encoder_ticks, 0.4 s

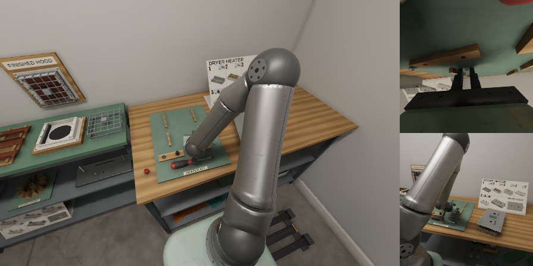R joints 39 34 45 143 -141 53 -33, 510 -47 26, 73 -27 -63, 34 94 0, 15. Torso joints 451. Camera 6 122 641, 63 -24 -74, -35 -94 0
2487,2430,2560,3674,449,2647,1672,15,451

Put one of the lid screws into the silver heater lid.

2490,2420,2563,3675,453,2638,1670,0,451
